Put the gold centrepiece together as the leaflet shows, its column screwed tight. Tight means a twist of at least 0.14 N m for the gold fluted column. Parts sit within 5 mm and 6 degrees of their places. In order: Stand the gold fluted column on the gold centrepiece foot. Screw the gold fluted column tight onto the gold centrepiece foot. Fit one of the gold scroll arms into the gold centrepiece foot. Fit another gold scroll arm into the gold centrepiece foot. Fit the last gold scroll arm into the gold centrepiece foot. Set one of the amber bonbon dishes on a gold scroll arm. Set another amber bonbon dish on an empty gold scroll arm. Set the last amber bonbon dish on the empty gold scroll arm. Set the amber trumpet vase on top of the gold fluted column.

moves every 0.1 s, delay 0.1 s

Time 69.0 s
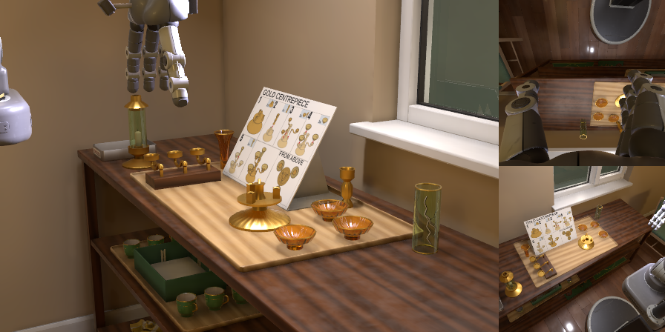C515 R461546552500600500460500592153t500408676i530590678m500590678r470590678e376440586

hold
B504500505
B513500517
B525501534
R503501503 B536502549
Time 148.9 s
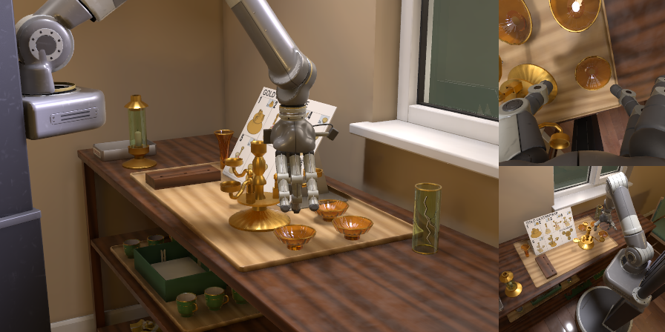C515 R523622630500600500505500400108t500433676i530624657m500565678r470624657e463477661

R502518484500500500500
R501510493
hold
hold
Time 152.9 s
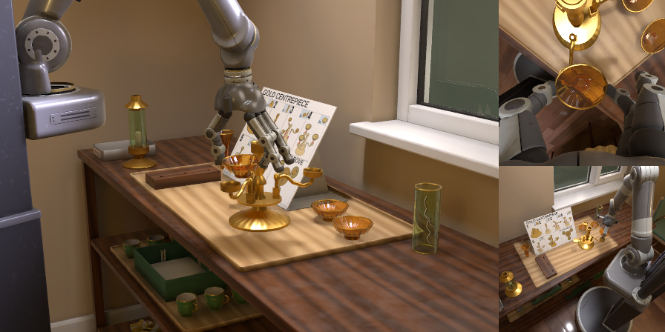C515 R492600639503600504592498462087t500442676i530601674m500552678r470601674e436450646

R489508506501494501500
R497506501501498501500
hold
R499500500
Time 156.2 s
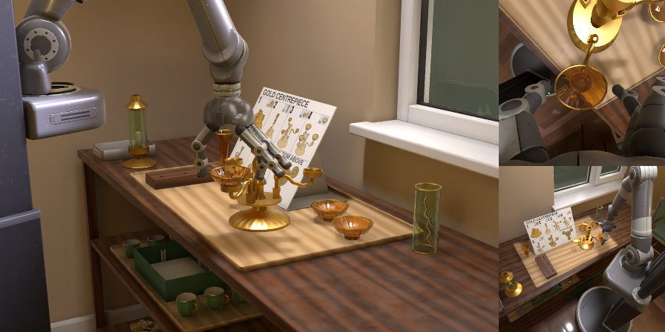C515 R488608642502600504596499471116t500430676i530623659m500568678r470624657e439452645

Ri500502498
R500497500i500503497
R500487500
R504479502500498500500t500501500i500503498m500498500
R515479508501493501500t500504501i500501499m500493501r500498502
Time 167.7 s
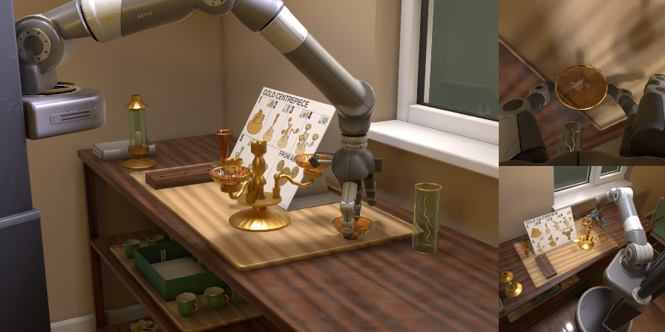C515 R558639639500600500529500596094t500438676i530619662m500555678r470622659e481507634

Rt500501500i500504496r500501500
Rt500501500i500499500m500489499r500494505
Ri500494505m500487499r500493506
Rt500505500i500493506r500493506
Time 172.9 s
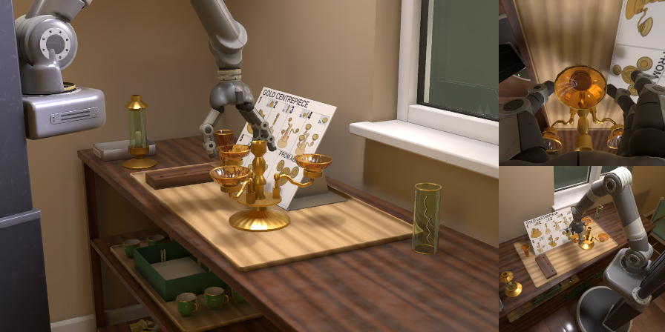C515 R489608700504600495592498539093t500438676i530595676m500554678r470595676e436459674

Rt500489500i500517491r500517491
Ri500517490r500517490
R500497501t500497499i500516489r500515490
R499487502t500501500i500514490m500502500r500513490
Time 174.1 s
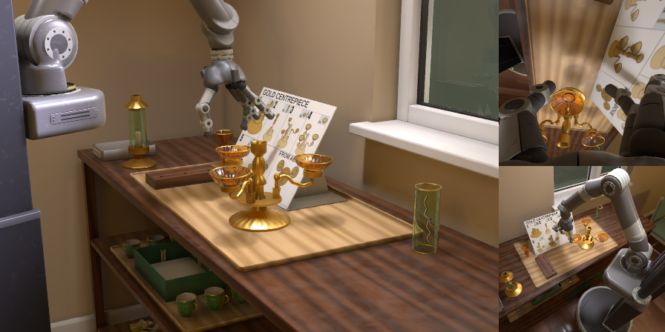C515 R483597724506600494581499559092t500439676i530620661m500554678r470625657e429458680

R489497551499483499500t500499500i500504496m500496500r500499501
R490499551499482499500i500505496m500499500r500499500
R492502551500482499500t500503500
R493506551500483500500t500503500
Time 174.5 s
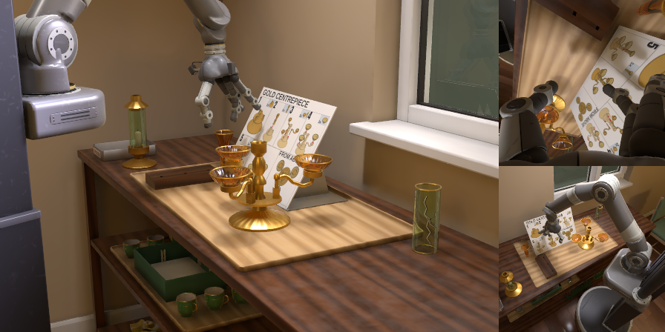C515 R479596747508599494562500578084t500442676i530620661m500550678r470625657e428465690

R494508550500484499500
R495511550500485499500t500504500
R498513549500486499500t500502499i500501499m500495499r500505496
R499514550500489499500t500500499i500502498m500500499r500506495
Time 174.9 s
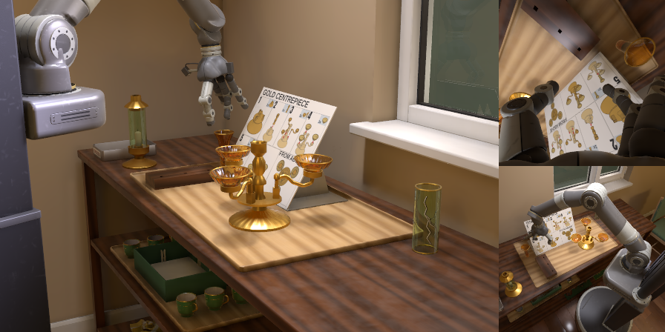C515 R476600772510599495538501592081t500446676i530623659m500550678r470619662e429480704

R499514549501492499500t500501500m500501500r500505496
R498512547t500501500i500503497r500504497
R499511543
R500511534
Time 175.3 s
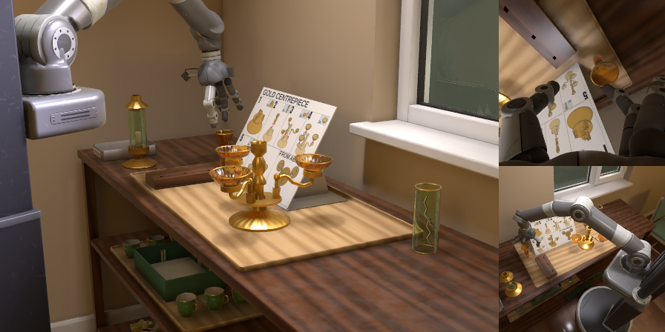C515 R476605791511599496529501596080t500447676i530622659m500550678r470624658e429495713

R501510524
R500505512
R500501503
hold
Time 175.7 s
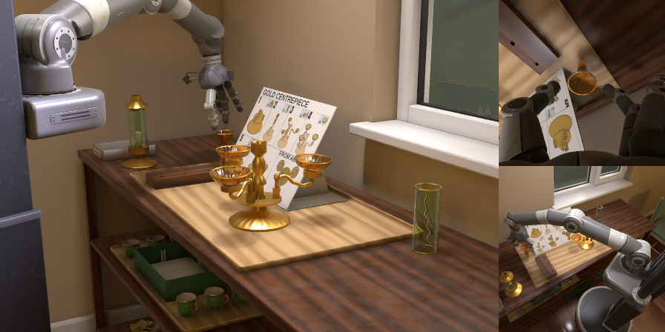C515 R476610802511599496529501596080t500447676i530622659m500550678r470625657e429510719

hold
R502510500
R504520500500499500500
R505528500
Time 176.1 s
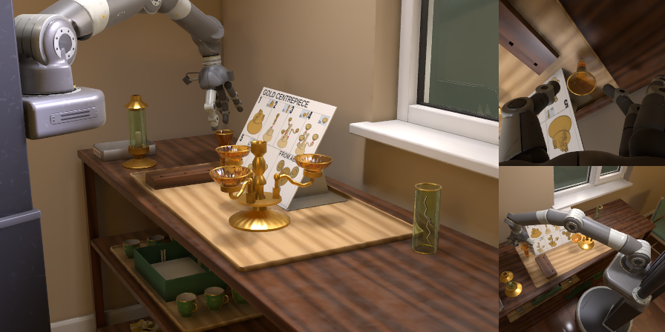C515 R476612802512599496529500596080t500447676i530622659m500550678r470625657e429513720

R505531499t500504500i500503497m500496500
R504531499t500512500m500488500
R503528499t500512500m500488500
R502523499t500512500i500503497m500488500
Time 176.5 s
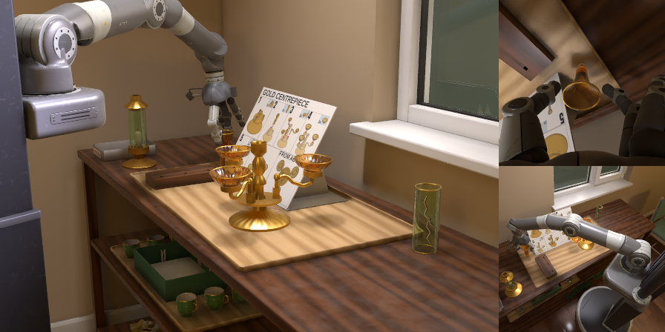C515 R478624802512599496529500596073t500450676i530622660m500547678r470625657e431521721

R502517499t500512500m500489500
R501509500t500503499i500503497m500496499r500499501
Rt500507499i500501499m500489498r500495504
R500500500t500501500i500504496m500499500r500500501
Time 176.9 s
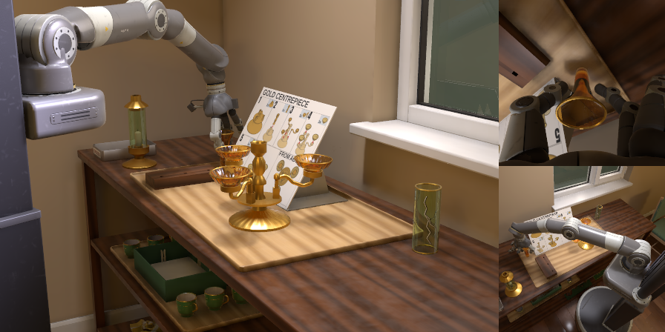C515 R479632801512599496529500596047t500463676i530621661m500533678r470624657e431527721

Rt500505499i500503498m500494499r500498502
R500500500t500502500i500505496m500499501r500503498
Rt500510501m500490501
Rt500511501m500490501
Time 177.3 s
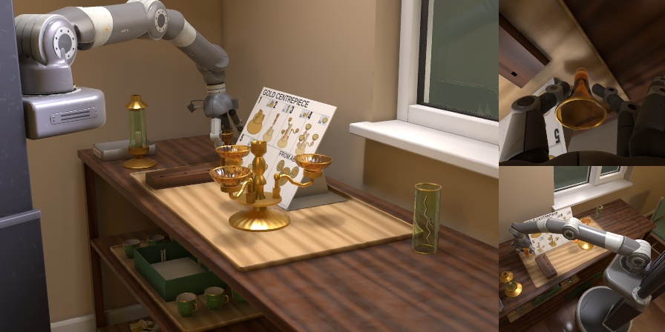C515 R479632801512599497528500596039t500466675i530622659m500528677r470623658e431526721

Rt500511500m500496500
Rt500506500m500499500
Rt500504498i500501499m500491497r500499501
Rt500507497i500497502m500481494r500495504
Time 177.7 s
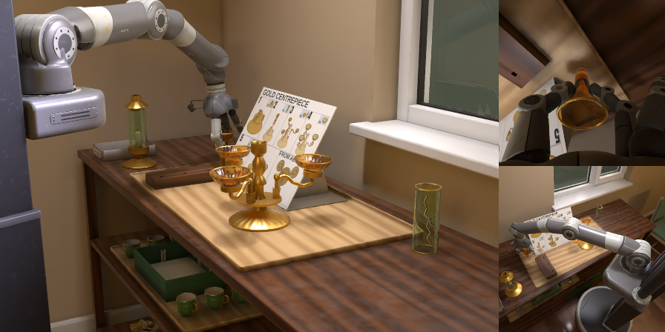C515 R479632801512599497528500596027t500475676i530623658m500525679r470625657e431526721

Rt500511495i500493506m500475490r500491507
Rt500512495i500491507m500478491r500492507
Rt500514495i500493505m500478491r500492506
Ri500494504r500492506
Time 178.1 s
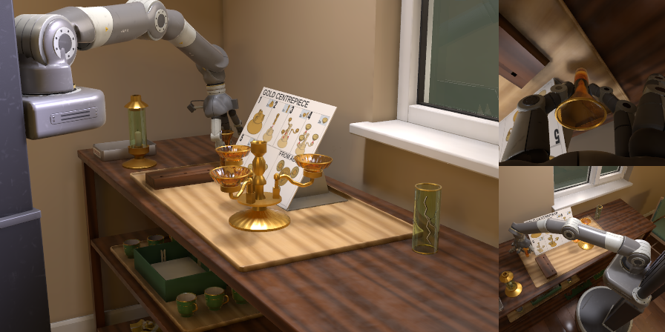C515 R479632801512599497528500596024t500474676i530616665m500521678r470618663e431526721

Ri500493504r500492506
R500497499i500492505r500497502
R498487498i500492505
R496476494i500493504
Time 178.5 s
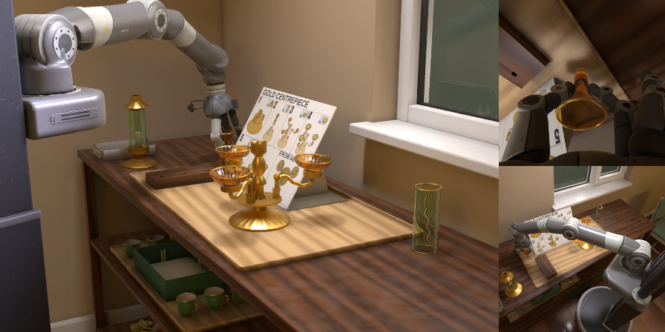C515 R479632801512599497528500596024t500474676i530607670m500521678r470607671e431526721

R493470486r500499500
R490470477r500498501
R490470470i500497501r500497502
R492469462i500497501r500495503
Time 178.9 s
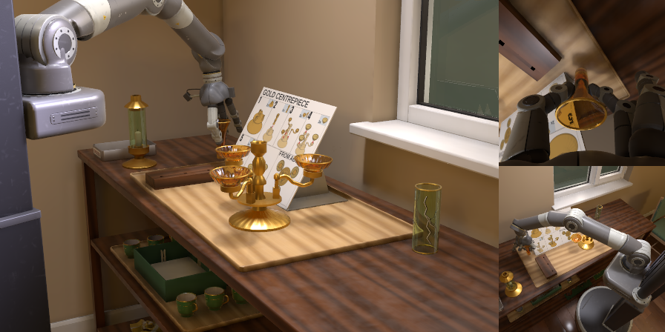C515 R475619794512599497528499596024t500474676i530600674m500521678r470606671e430501716

R497470455
R503472452i500496501r500498501
R507474451i500497501r500499500
R511477451
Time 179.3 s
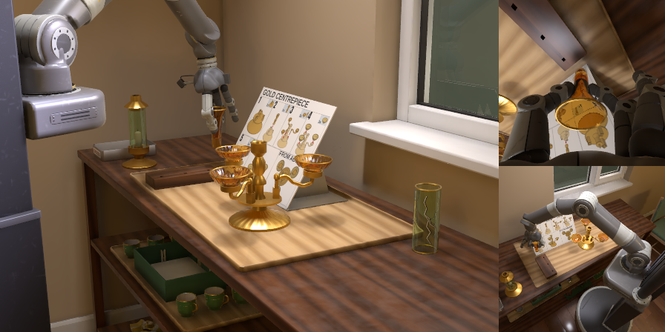C515 R474607777512599498528499596024t500474676i530597675m500521678r470602674e429483706

R513479450r500498501
R515480450r500496502
R517481450
R517483450
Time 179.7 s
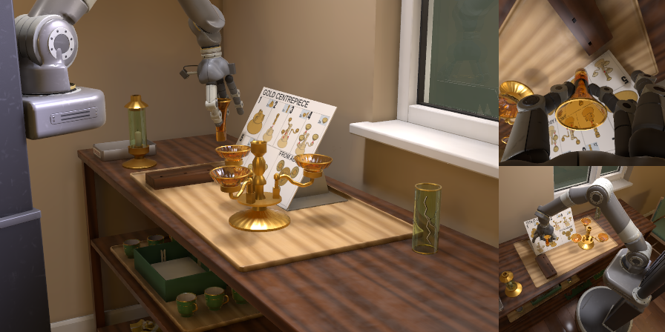C515 R480597753512599498528499596024t500474676i530595676m500521678r470600675e430465688

R517484450
R518484450
R518484450
R517485450500501500500
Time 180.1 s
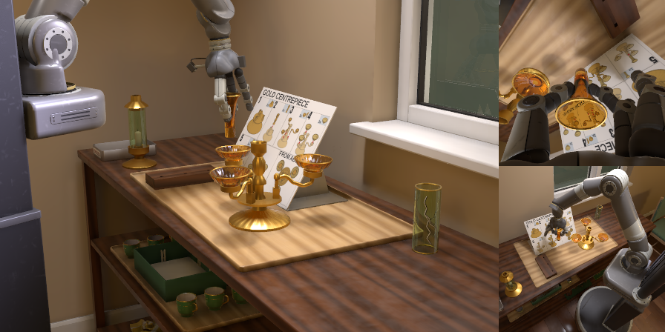C515 R487590731512599497528499596024t500474676i530595676m500521678r470598675e429455674

R517485450
R517485450
R516486450
R516487449
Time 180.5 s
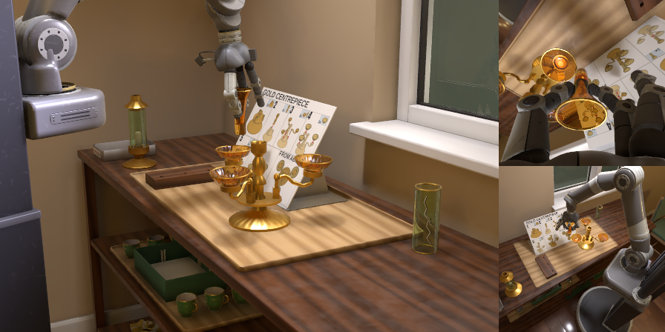C515 R494584711512599498529498596024t500474676i530595676m500521678r470598675e428450665

R515487449
R514487449
R514489450
R512491452
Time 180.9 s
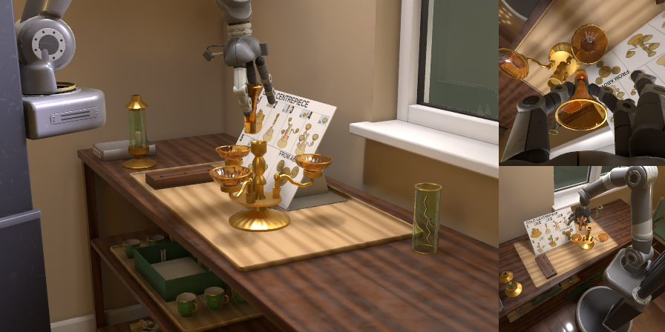C515 R500578688512599498529499596024t500474676i530595676m500521678r470598675e425446653

R510495460
R506502475
R502505489
R500503497
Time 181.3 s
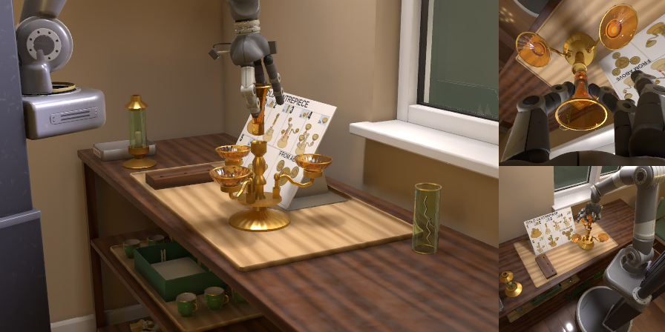C515 R504577671512599498529499596024t500474676i530595676m500521678r470598675e425445647

hold
hold
hold
R501505501
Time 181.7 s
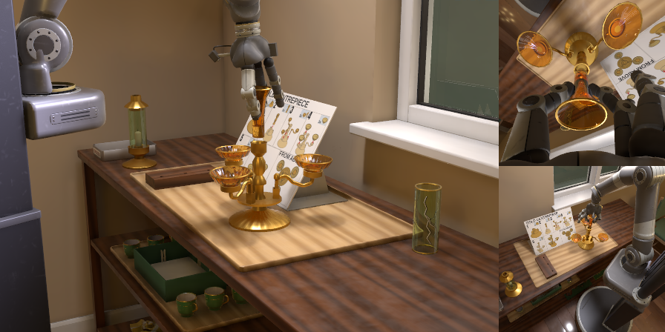C515 R504577670512599497529499596024t500474676i530595676m500521678r470598675e425445647

R501509500
R500511500501500500500
R499512500
R500513500
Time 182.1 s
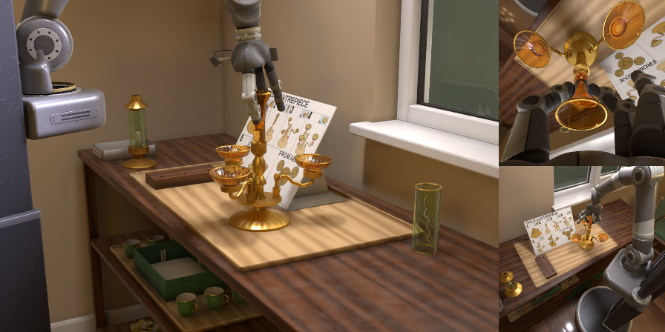C515 R504581671512599498529499596024t500474676i530595676m500521678r470598675e427446648

R500513500
R500508500
hold
R499500500
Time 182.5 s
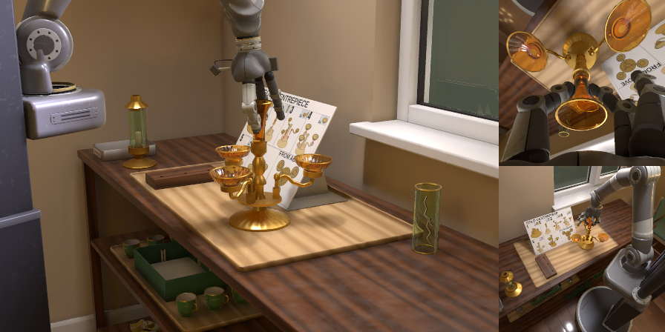C515 R504586671512599498529498596024t500474676i530595676m500521678r470598675e430447649

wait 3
R500501500t500507498m500489496r500499500
Rt500499500m500499500r500501500
Rt500498500m500501500r500501500
Rt500497500m500502500
Rt500497500m500503500r500499500
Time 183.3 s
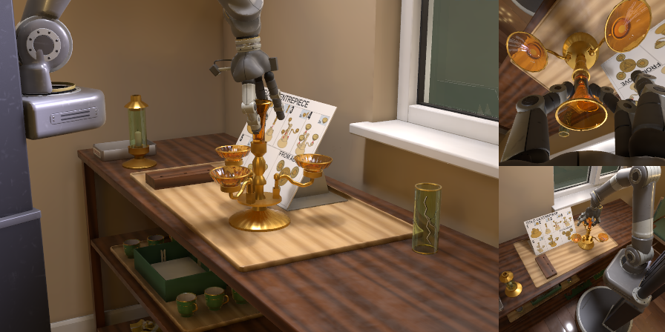C515 R504586671512599498529498596027t500472676i530595676m500523678r470599675e430447649

Rt500492500i500509496m500510500r500507496
Rt500484500i500519490m500518500r500514492
Rt500478500i500520489m500524500r500516490
Ri500517489m500520500r500513491
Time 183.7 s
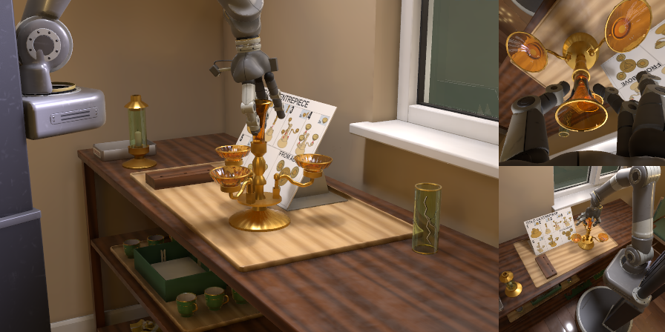C515 R504586671512599498529498596049t500463676i530607670m500535678r470608670e430447649

Rt500488500i500512491
Ri500508493r500508494
Ri500506495
Ri500503497r500505496
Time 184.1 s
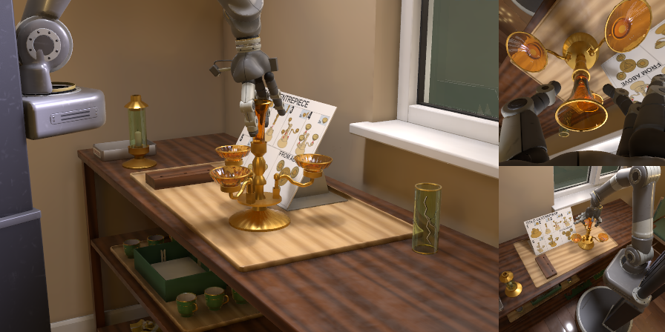C515 R504586671512599498529498596079t500448676i530621660m500550678r470615665e430447649

Ri500505496r500505496
Rr500505496
Ri500503497
Ri500501499r500505496
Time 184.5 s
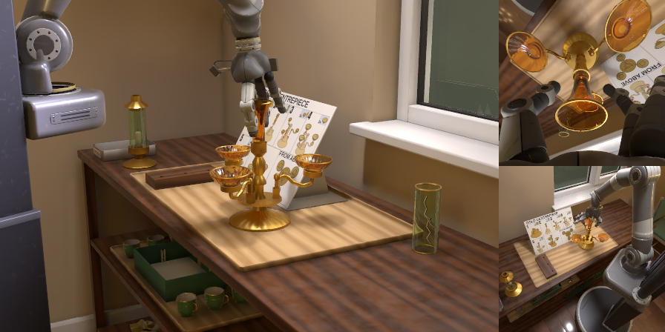C515 R504586671512599498529498596080t500448676i530624657m500551678r470621660e430447649

hold
R500498500
R499488500
R497477500r500502498
R495469500
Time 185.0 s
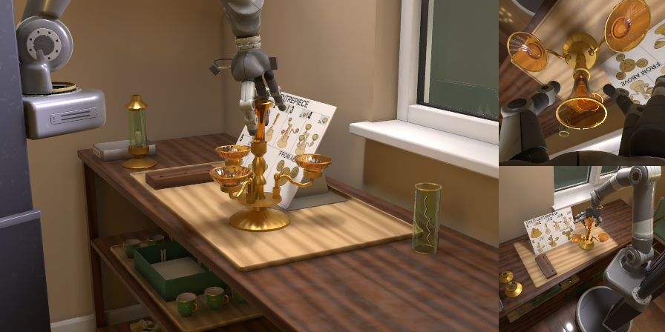C515 R504584671512599498529498596080t500448676i530625657m500551678r470623659e429447648

R495465501
R496463501
R496461501
R495458501r500503497
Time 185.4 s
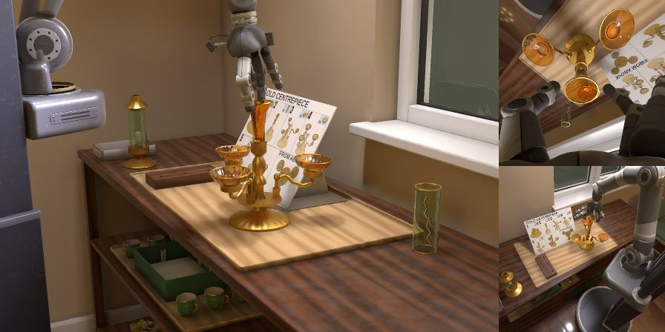C515 R502569671512599498529498596080t500448676i530625657m500551678r470623659e419442645

R495459501
R497475500
R500492500
hold
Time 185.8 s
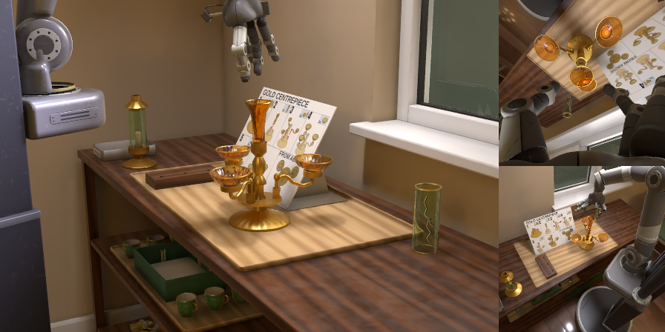C515 R500553671512599498529498596080t500448676i530625657m500551678r470622659e409439642

hold
hold
hold
hold
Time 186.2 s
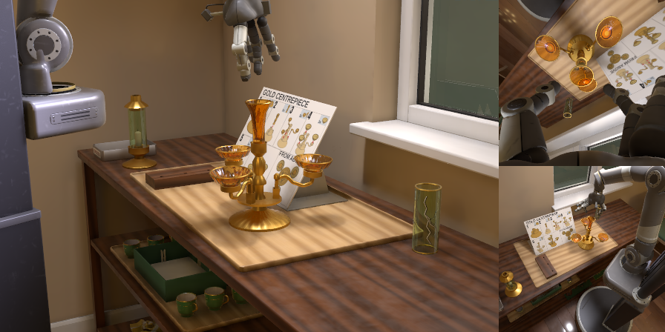C515 R500553671512599498529498596080t500448676i530625657m500551678r470622659e410439642

hold
hold
hold
hold
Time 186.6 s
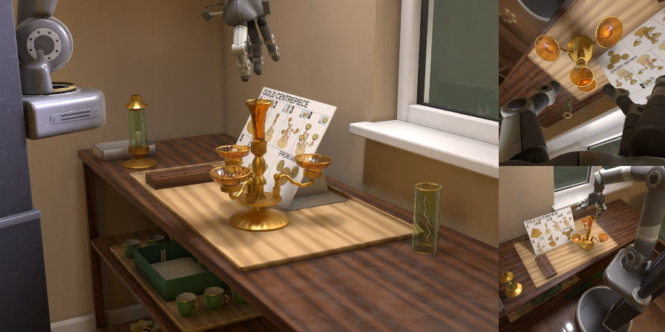C515 R500553671512599498529498596080t500448676i530625657m500551678r470622659e410439642

hold
hold
hold
hold
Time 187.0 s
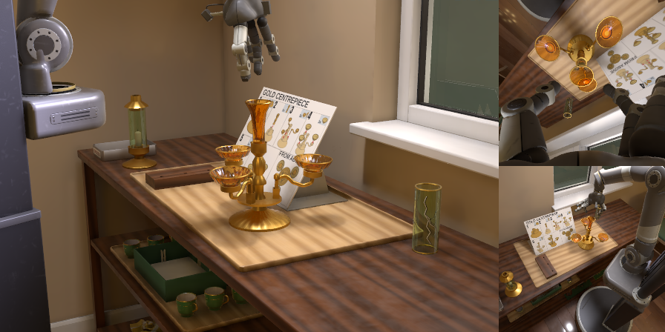C515 R500553671512599498529498596080t500448676i530625657m500551678r470622659e410439642

done
